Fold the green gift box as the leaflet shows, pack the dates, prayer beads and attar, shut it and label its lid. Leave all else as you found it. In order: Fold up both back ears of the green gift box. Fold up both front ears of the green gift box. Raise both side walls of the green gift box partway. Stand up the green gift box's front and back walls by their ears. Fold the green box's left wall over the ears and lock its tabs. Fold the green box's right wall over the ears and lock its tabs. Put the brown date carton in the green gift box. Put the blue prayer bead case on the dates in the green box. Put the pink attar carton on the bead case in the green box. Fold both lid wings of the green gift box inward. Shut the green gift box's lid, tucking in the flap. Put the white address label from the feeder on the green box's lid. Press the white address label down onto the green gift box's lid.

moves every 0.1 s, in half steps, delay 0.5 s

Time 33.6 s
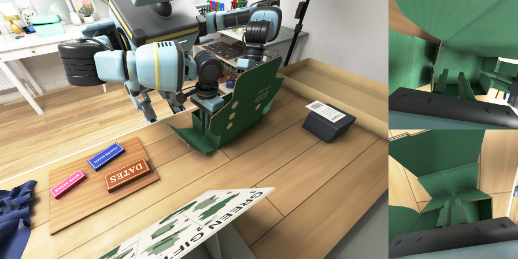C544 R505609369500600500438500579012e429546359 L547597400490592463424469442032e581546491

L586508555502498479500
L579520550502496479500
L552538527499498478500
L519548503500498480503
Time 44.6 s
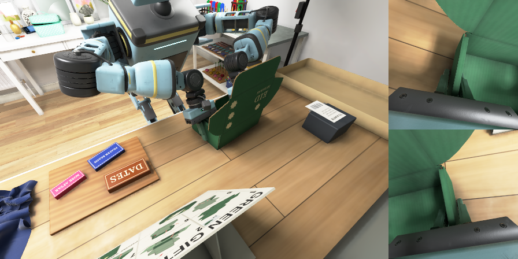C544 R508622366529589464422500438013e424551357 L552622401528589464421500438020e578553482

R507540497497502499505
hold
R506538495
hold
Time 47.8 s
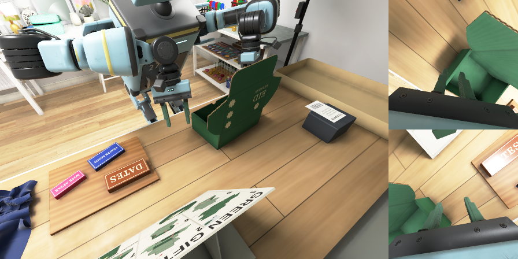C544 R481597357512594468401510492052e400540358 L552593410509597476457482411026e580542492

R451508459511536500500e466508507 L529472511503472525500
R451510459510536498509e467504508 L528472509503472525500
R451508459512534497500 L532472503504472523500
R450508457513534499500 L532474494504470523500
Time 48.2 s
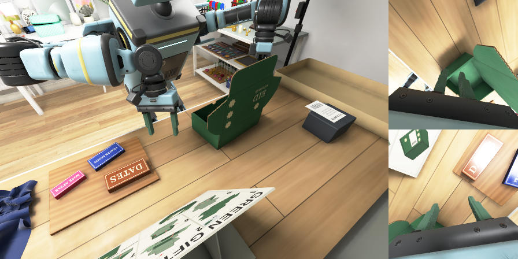C544 R470599347506596474403511520070e390544358 L558587413496598479481479404026e582542497

R450510457513536499500 L529482482504472523500
R451512460512536497500 L527488472504472523500
R458524464510536498500 L525492467504472523500
R467536471511536500500 L524494465504472524503
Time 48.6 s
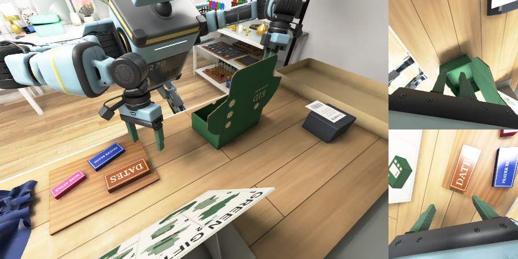C544 R459601338502598482412510547088e382546360 L565580416483596479507480402029e583542501

R482542484513536499500 L524496465503472525500
R496538495510532498500 L524496465502470523500
R500522500506520499500 L520496471504470523500
R501508502 L514496476503474521500
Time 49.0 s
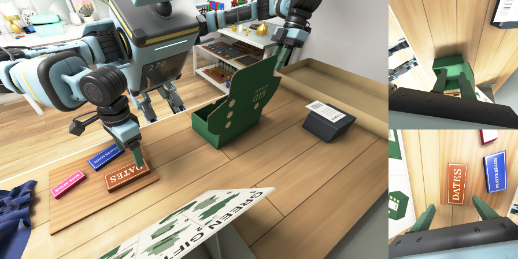C544 R448603329500600491429506570088e376549361 L572576411471593476531486406029e583543499

L508500488501484513500
L503500497
hold
hold
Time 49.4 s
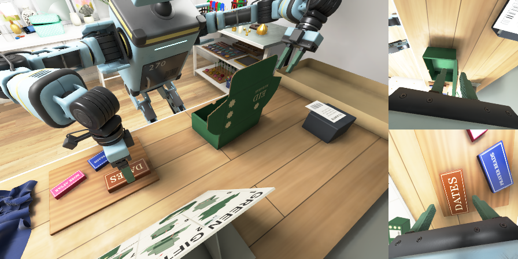C544 R444612326500600499448500586088e375553361 L577575404460587471553496415032e581545493

R495530498
R490558498499498498500e492516501
R491556500e494514501
R496534500e500506500
R500516500
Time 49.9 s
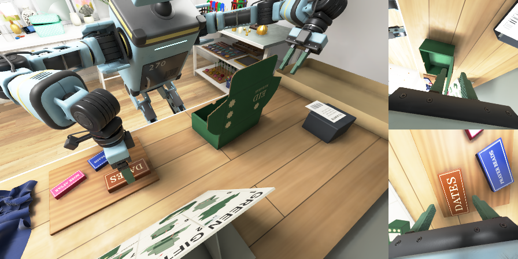C544 R444612326500600500449500586088e375553361 L578575401456584468561502421032e581546491

R502504499
hold
R498500501500500500497
hold
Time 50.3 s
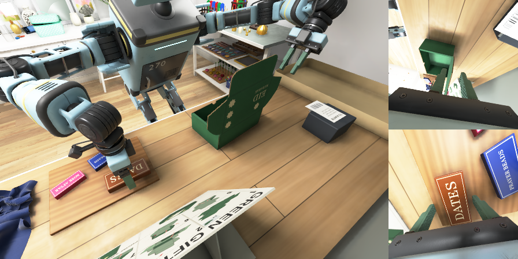C544 R443621326500600500448500586088e374556361 L578575401456584468561502421032e581546491

R500500500500500500497
hold
R500500500500500500497
hold
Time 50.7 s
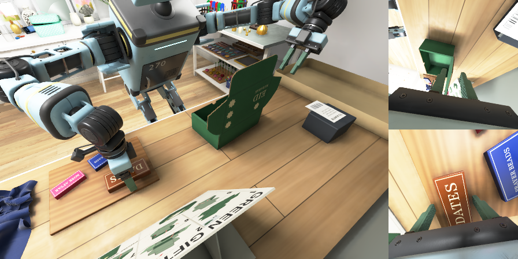C544 R443623326500600500448501586088e374556361 L578575401456584468561502421032e581546491

R500500500500500500497
hold
R500500500500500500497
hold
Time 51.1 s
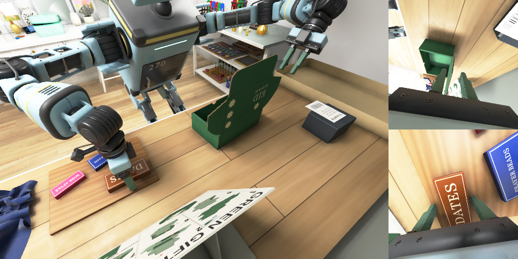C544 R443623326501600500448501586082e374556361 L578575401456584468561502421032e581546491

R500500500500500500497
hold
R500500500500500500497
hold
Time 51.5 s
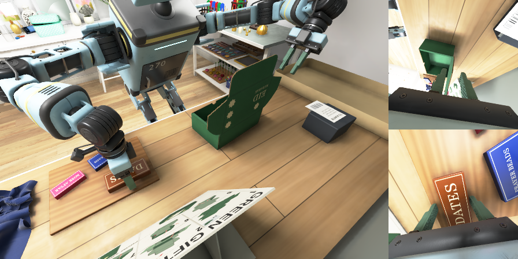C544 R443623326501600500448501586076e374556361 L578575401456584468561502421032e581546491

R500500500500500500497
hold
R500500500500500500497
hold
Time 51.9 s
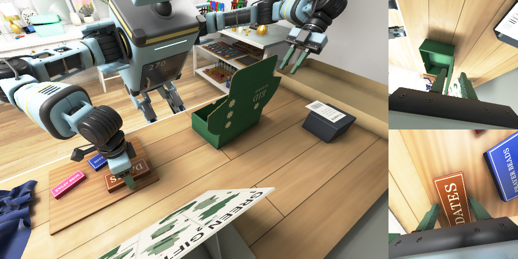C544 R443623326501600500448501586070e374556361 L578575401456584468561501421032e581546491

R500500500500500500497
hold
R500500500500500500497
hold
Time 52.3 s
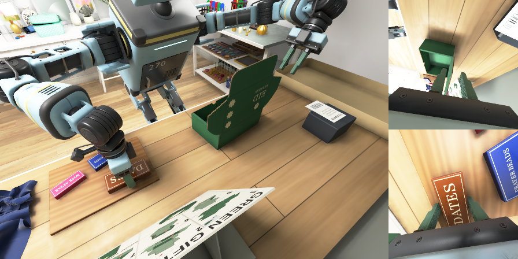C544 R443623326501600500448501586064e374556361 L578575401456584468561501421032e581546491

R500494500
R500462500
R500432500
R501446502
L500500500
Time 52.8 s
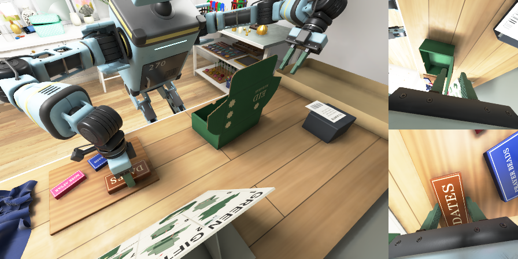C544 R443623326501600500448501586057e374556361 L578575401456584468561501421032e581546491

R500498500
hold
R503494503
R526468519500498500500
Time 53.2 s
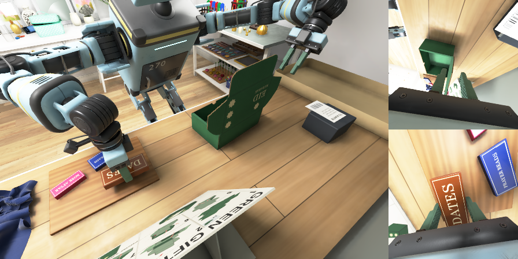C544 R443614326501600500448501586057e373554361 L578575401456584468561501421032e581546491

R553444535500496500500
R570446548500496500500e545470488
R578460552500496500500e556468488
R582478555501494502500e562476487
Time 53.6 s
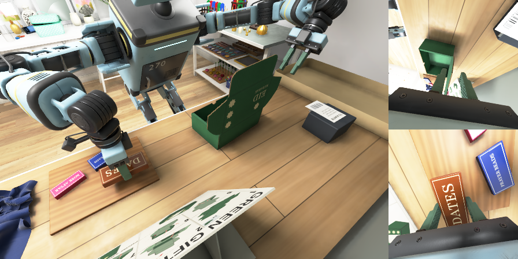C544 R443613326500600500449500586057e373553361 L578575401456584468561502421032e581546491

R585492556500494500500e571482488
R585498558500496500500e575484491
R585496558500496500500e576484494
R586496560500494500500e580488497
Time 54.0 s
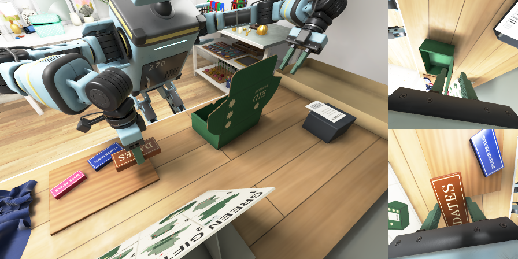C544 R455603334501600500446501584057e379549360 L578575401456584468561501421032e581546491

R583498562500494500500e580488501
R583500562500494500500e578486507
R583498562
R583498562502496499500
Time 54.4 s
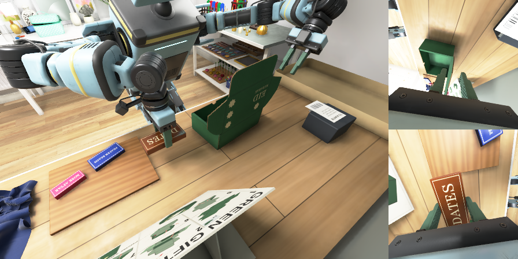C544 R474601347500600500443500582057e395545357 L578575401456584468561502421032e581546491

R583500562
R581500562499498498500
R582500564
R581508562e582498536
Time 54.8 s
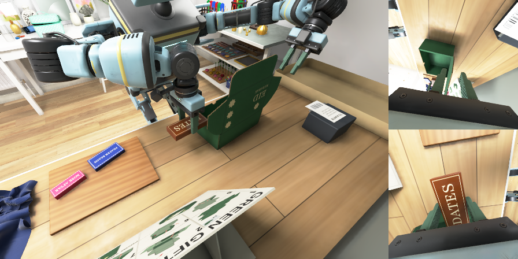C544 R492601360500600499440500580057e413541357 L578575401456584468561502421032e581546491

R576522558e581506538
R559552544500500500500e563524529
R536578527
R520584515
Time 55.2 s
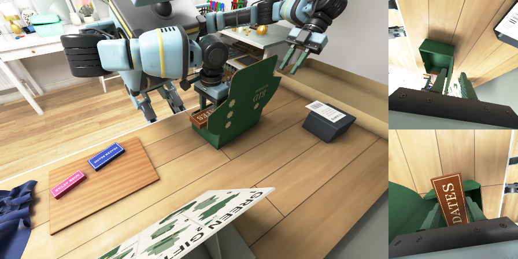C544 R510601374500600499438501579057e432541362 L578575401456584468561502421032e581546491

R512574508
R506552504
R501534502500500500515
R499518498
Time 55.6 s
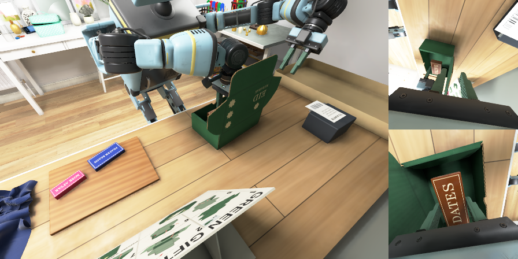C544 R526611386500600499438500579057e451546370 L578575401456584468561501421032e581546491

hold
hold
hold
hold
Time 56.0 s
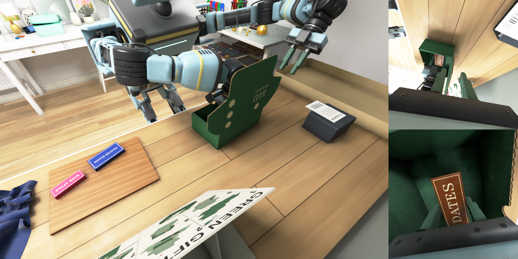C544 R527623387500600499438500579057e453552370 L578575401456584468561502421032e581546491

hold
R497456499
R491414495
R482398490
R472408482e465450491
R453438464e447462480
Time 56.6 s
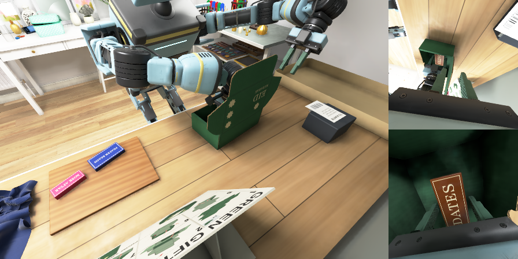C544 R527625387500600499438501579072e454553370 L578575401456584468561501421032e581546491

R431468448e426478467
R419488438
R419498438500500500503
R419502438
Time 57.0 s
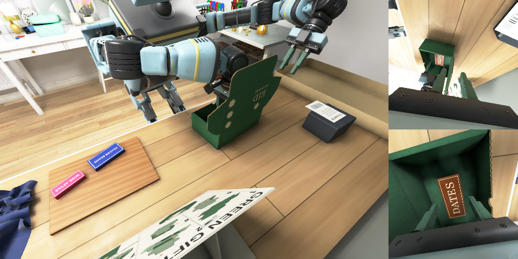C544 R525610386500600499438501579072e450546369 L578575401456584468561501421032e581546491

R419500438
R417500438e417506482
R416502441500498500503e415506488
R413502449500496500500e409506493
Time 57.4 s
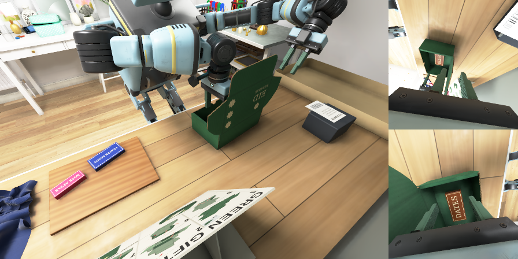C544 R512601375500600499438501579072e435540363 L578575401456584468561501421032e581546491

R409502458500494500500e407508498
R404502471498492501500
R400506482499492503504
R399506486501494502500
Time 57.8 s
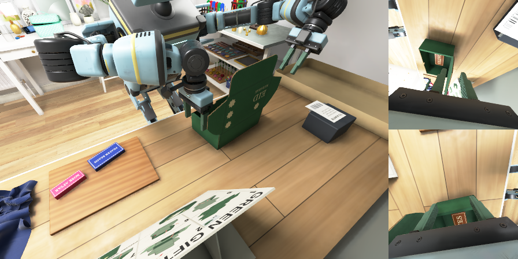C544 R494601362500600500438501579075e416542358 L578575401456584468561501421032e581546491

R398506487501494502500
R399504486500492500500
R398506487500492500503
R398506487500494500500
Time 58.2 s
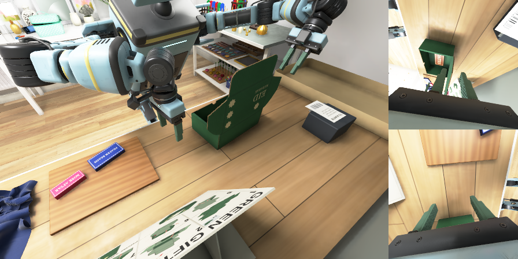C544 R474601353501600499435501576078e396544357 L578575401456584468561502421032e581546491

R399506486501494502500
R400510488501492502500
R407518487498492501500
R439534490498494501500
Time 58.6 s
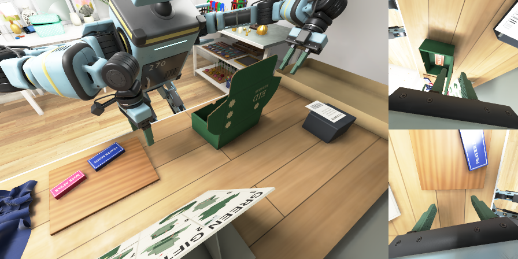C544 R451602350501600500431501572082e374550362 L578575401456584468561502421032e581546491

R472546495501494502500
R493532499
R500510500
hold
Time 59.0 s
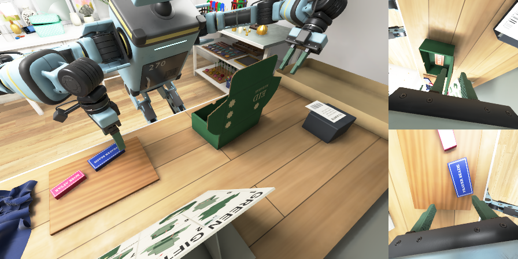C544 R429604347501600500427501568085e355557372 L578575401456584468561502421032e581546491

R500500500
R500506500
R499532498
R498558496
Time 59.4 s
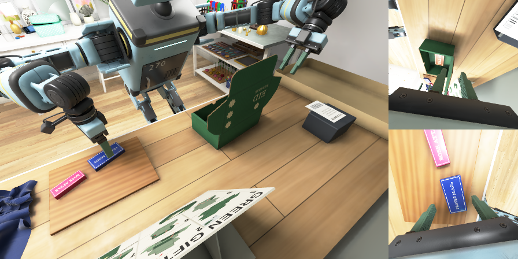C544 R420612346500600500424500565085e349561377 L578575401456584468561502421032e581546491

R499554498
R500534500
R500516500
hold
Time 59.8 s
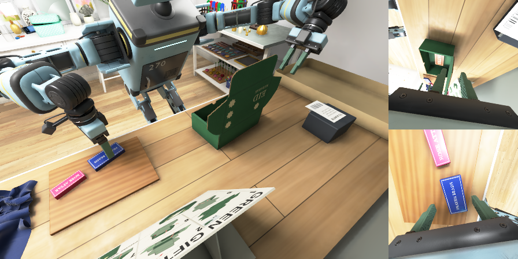C544 R420613346500600500424500565085e349561377 L578575401456584468561501421032e581546491

hold
R500498500500500500497
hold
R500500500500500500497
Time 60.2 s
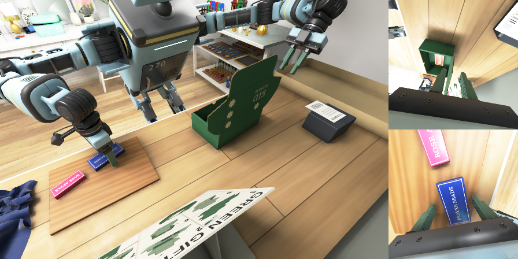C544 R420623346500600500424500565085e349563377 L578575401456584468561501421032e581546491

hold
R500500500500500500497
hold
R500500500500500500497
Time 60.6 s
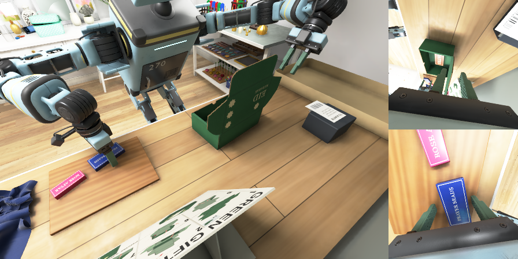C544 R420623346500600500424500565082e349563377 L578575401456584468561501421032e581546491

hold
R500500500500500500497
hold
R500500500500500500497
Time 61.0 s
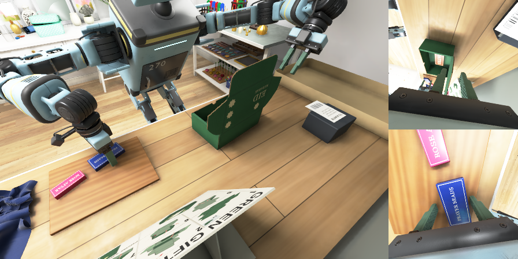C544 R420623346500600500424500565076e349563377 L578575401456584468561502421032e581546491

hold
R500500500500500500497
hold
R500500500500500500497
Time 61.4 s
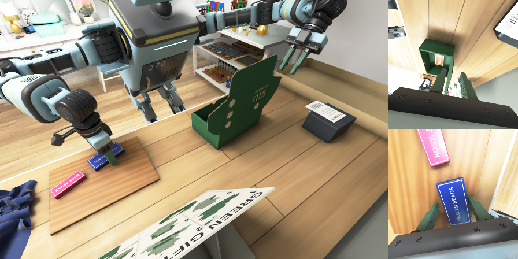C544 R420623346500600500424500565070e349563377 L578575401456584468561502421032e581546491

hold
R500500500500500500497
hold
R500500500500500500497
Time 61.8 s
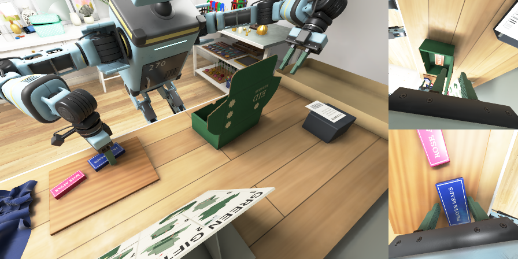C544 R420623346500600500424500565064e349563377 L578575401456584468561502421032e581546491

hold
R500500500500500500497
hold
R500494500
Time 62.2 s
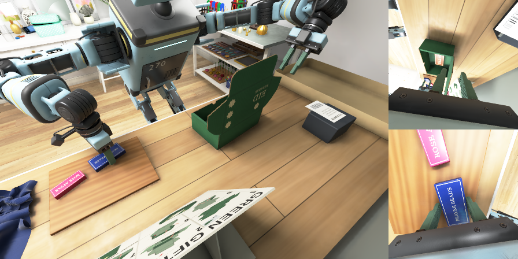C544 R420623346500600500424500565058e349563377 L578575401456584468561501421032e581546491

R500462500
R500432500
R501448502
hold
R500498500
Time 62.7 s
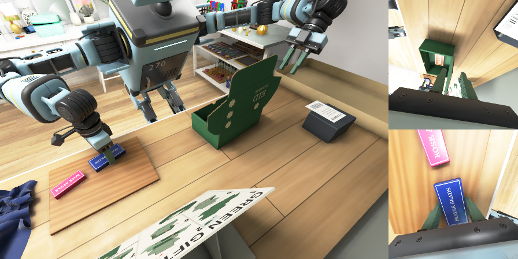C544 R420623346500600500424500565054e349563377 L578575401456584468561502421032e581546491

hold
R504496500
R534474502500502500500
R569452506500506500500
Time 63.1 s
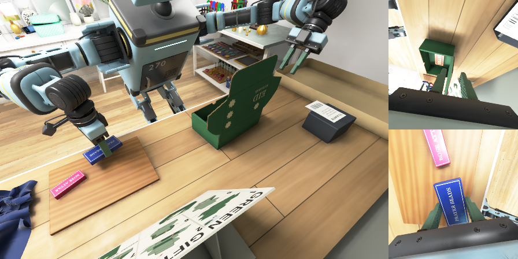C544 R420613346500600500424500565054e349562377 L578575401456584468561501421032e581546491

R587450509500506500500
R592460509500506500500
R598474509500508500500
R603488511500508500500e587472459
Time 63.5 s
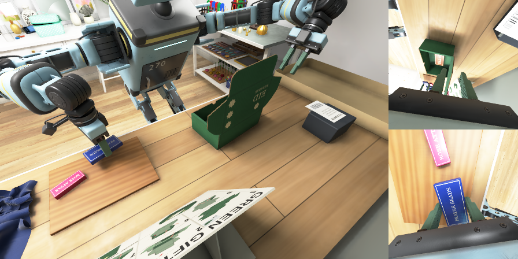C544 R421612346500600500424500565054e349562377 L578575401456584468561501421032e581546491

R603496511500506500500e592470465
R601496510500506500500
R603496509499508498500
R602498511499508498500
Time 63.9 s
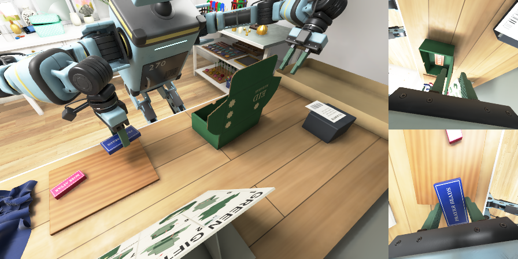C544 R443602348500600500428500570054e368555364 L578575401456584468561501421032e581546491

R599498521502506499500
R596498533502506499500
R589500546499508498500e589488502
R585500556499508498500e580482508
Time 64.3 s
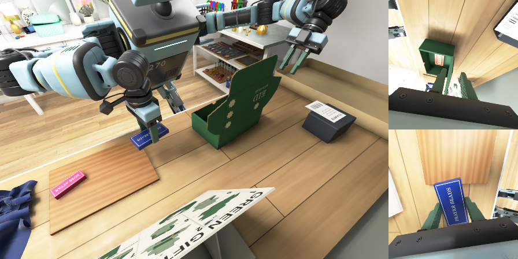C544 R463601349499600500431500573054e383550358 L578575401456584468561501421032e581546491

R582498560
R581498562500502500500
R581502562
R581500562
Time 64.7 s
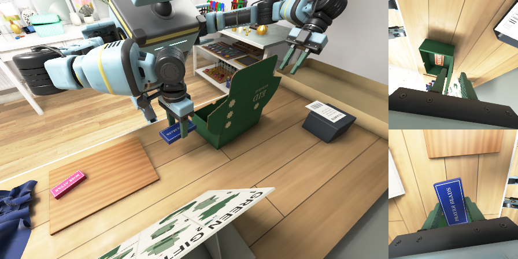C544 R485601355500600500436500577054e405548356 L578575401456584468561502421032e581546491

R581500562
R580506561
R569532552
R556556543e561522529
